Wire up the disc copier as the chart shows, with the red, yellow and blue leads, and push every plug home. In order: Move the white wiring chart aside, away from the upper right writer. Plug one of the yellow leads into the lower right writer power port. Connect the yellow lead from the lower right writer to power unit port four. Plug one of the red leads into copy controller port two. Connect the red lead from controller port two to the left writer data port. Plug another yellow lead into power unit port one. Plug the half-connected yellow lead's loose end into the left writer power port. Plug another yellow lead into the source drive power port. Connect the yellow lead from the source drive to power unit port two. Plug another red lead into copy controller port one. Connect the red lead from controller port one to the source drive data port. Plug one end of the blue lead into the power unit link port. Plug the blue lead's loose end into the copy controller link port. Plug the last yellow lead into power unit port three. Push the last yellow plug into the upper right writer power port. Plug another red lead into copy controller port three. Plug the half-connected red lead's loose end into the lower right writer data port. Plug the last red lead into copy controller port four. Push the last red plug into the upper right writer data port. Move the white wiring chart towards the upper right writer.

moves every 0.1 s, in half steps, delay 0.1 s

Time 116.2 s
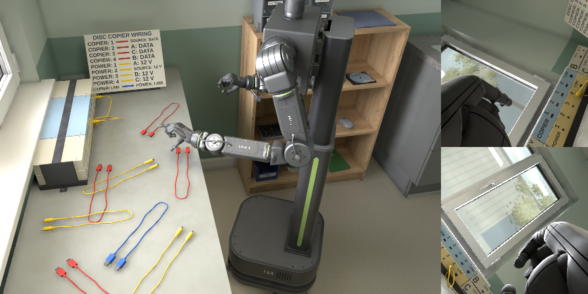C538 R502712623413549498453416472012t514522590i514557591m505536562r492533556l482533550e622694624 L446719542414551502545576452060t513511603i513412604m505464562r492466555l482468550e567705510

L335514273493402470500e346530561
L365522284508408459500e337514565
L397532316524418448500e332496568
L422542367540436442500e332476568
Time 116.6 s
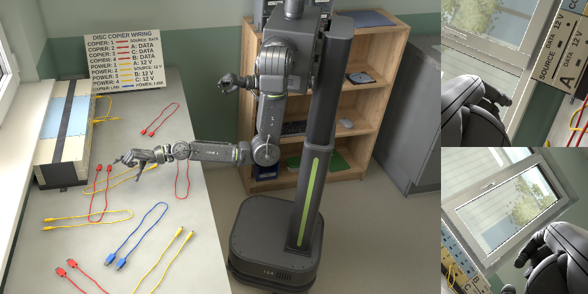C538 R502712623413549498453416472012t514522590i514557591m505536562r492533556l482533550e622694624 L417724500439566457577562486060t513511603i513412604m505464562r492466555l482468550e540711518

L440548433555456439500e337458567
L448542496567478442500e348442563
L448528554573498449500e362432556
L449506595573516459500e378426548
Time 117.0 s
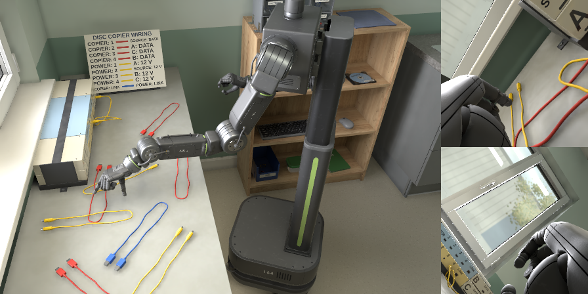C538 R501712623413549498453416472012t514522590i514557591m505536562r492533556l482533550e622694624 L406733489478594475593527524060t513511603i513412604m505464562r492466555l482468550e511705529

L452482616570528471500e398424540
L457464622562532482500e419430532
L466454611551532491500e437438524
L476456587540526497500e455452516
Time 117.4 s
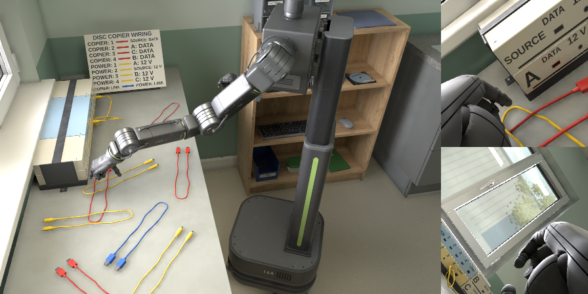C538 R501712623413549498453416472012t514522590i514557591m505536562r492533556l482533550e622694624 L398731511495598519599502513060t513511603i513412604m505464562r492466555l482468550e491692537

L487466556527518500500e472468508
L496482528513510499500e485484503
hold
hold
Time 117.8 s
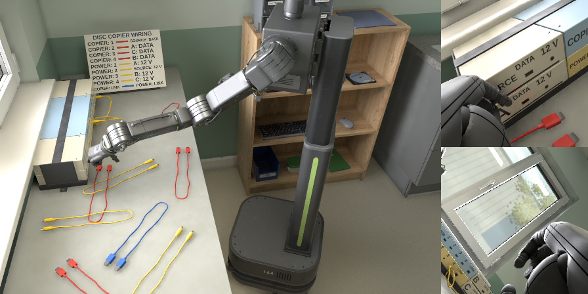C538 R501712623413549498453416472012t514522590i514557591m505536562r492533556l482533550e622694623 L395726522499594534600500503060t513511603i513412604m505464562r492466555l482468550e485685539

hold
hold
L502498500
hold
L503498503
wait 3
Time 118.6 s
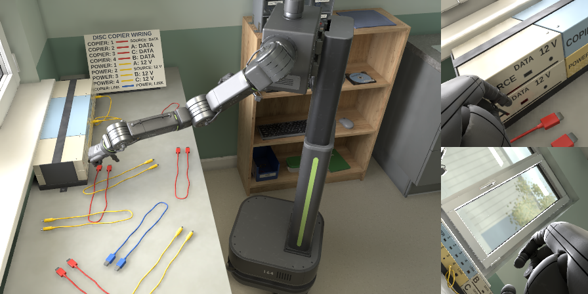C538 R501712623413549498453416472012t514522590i514557591m505536562r492533556l482533550e622694623 L396726522500594534600500503060t513511603i513412604m505464562r492466555l482468550e485685539

L501502502t500496501i500504501
L501508502502498500500t500492501i500510497
L503514505t500489496i500512491
L503514505t500487490i500510488
L503514507500498502500t500488487i501509489
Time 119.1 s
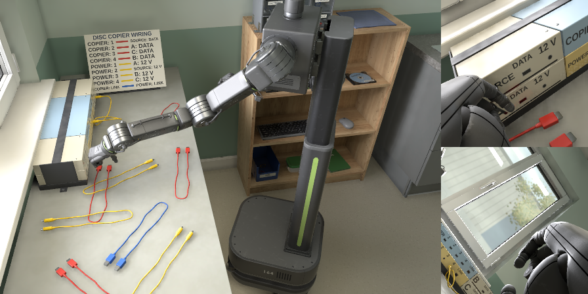C538 R501712623413549498453416472012t514522590i514557591m505536562r492533556l482533550e622694623 L396727522499594535600500503046t513502604i513424603m505464562r492466555l482468550e485685539

L503514505t500490490i501510494
L503514505500496500500t501489495i501510498
L501514504t501490498i500505499
L501514506t500495499i500505500
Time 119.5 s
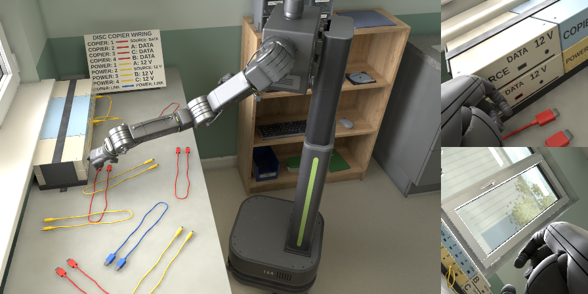C538 R501712623413549498453416472012t514522590i514557591m505536562r492533556l482533550e622694623 L396730523498594535600500505025t513488591i514437592m505464562r492466555l482468550e486686540

L501514506500498502500i501505500
L503514505
L503514505500496500500t500499500i500502500
L503514505t501497500
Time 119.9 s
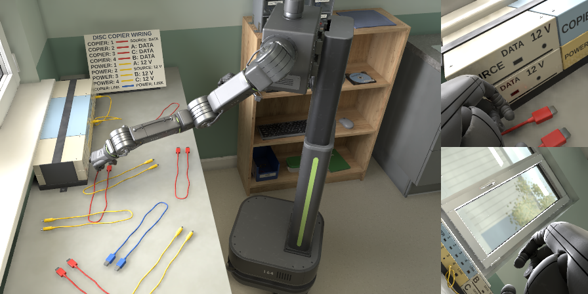C538 R501712623413549498453416472012t514522590i514557591m505536562r492533556l482533550e622694623 L396733524498594535600500506016t513482590i514443592m505464562r492466555l482468550e487687540

L503514505
L503514505500498500500t501497499i501504498
L501514504t500499500i500500499
L501514504500498502500t500498499i500502499
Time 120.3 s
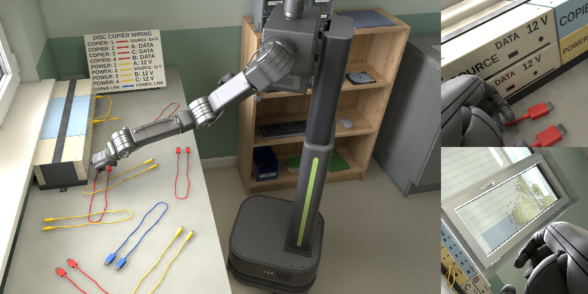C538 R501712623413549498453416472012t514522590i514557591m505536562r492533556l482533550e622694623 L396736525498594535600500508013t514479590i514444591m505464562r492466555l482468550e487687540

L503514505500498502500t500500501i500498501
L503514505500496500500
L503514505
L501512504
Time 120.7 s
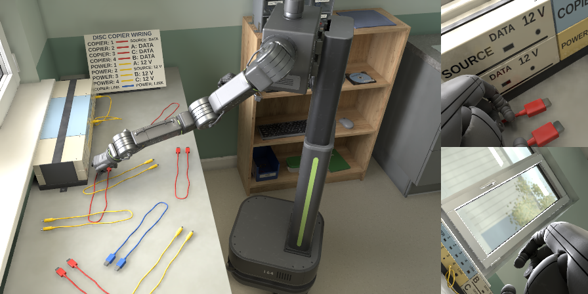C538 R501712623413549498453416472012t514522590i514557591m505536562r492533556l482533550e622694623 L396739526497594535600500509012t514478590i515444591m505464562r492466555l482468550e488688540

L501514504500498502500
L503518505
L503520503
L502518500
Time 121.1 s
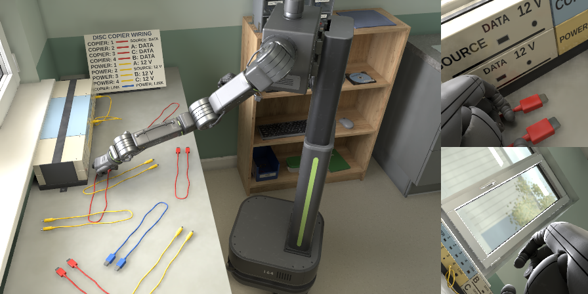C538 R501712623413549498453416472012t514522590i514557591m505536562r492533556l482533550e622694623 L396742527496594534599501511012t514478591i515443591m505464562r492466555l482468550e488688540

L502516500t500497499i500502500
L502510500t500495500i500505501
L502506500i500505500
Lt500497500i500505500
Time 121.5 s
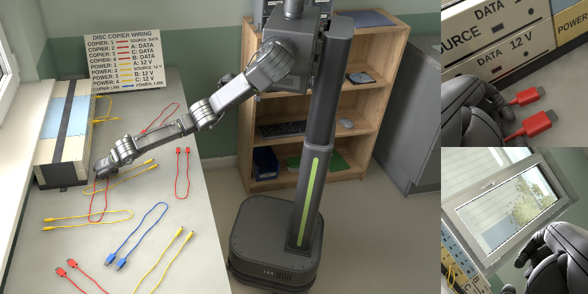C538 R501712623413549498453416472012t514522590i514557591m505536562r492533556l482533550e622694623 L396745527496594534599501511009t514476590i515445592m505464562r492466555l482468550e488689538

Li501505500
Lt500499500i501505500
Lt500498500i501505500
Lt500497500i500505500
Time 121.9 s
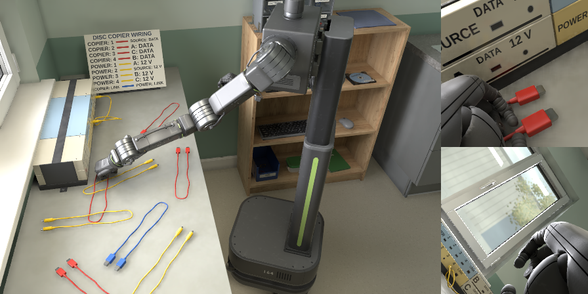C538 R501712623413549498453416472012t514522590i514557591m505536562r492533556l482533550e622694623 L396746527496594534599501511003t514473591i516451592m506464562r492466555l482468550e488689538

Lt500496500i500505500
Lt500496500
Lt501497498i501504498
Lt501495497i501506496m500500499r500500499l500499499
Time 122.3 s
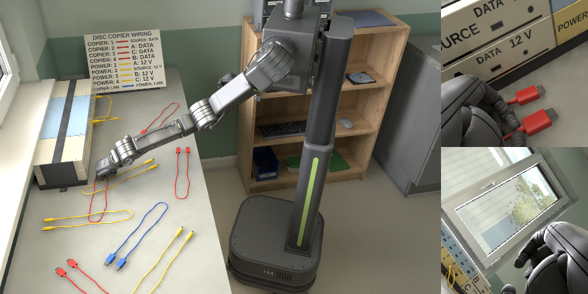C538 R501712623413549498453416472012t514522590i514557591m505536562r492533556l482533550e622694623 L396746527496594534599501511000t514470591i516456593m506464562r492466555l482468550e488689538

Lm500500498r500500498
L502492500l500500498
L502484500t500494497i501506496m500500498r500499498l500500498
L502476500
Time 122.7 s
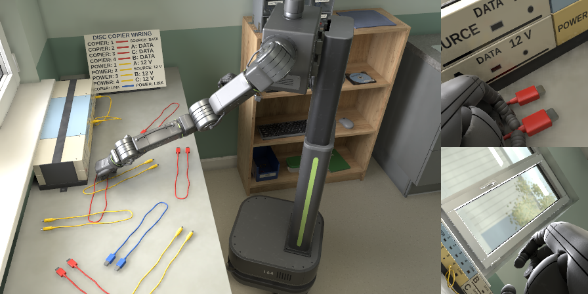C538 R501712623413549498453416472012t514522590i514557591m505536562r492533556l482533550e622694623 L396746527496594534599501511000t515470590i516457592m506464560r492466554l482467549e488689538

L502470500t501493497i502507496m500499498r500499498
L502464500
L502462500t501491496i501509495l500500499
L502472500
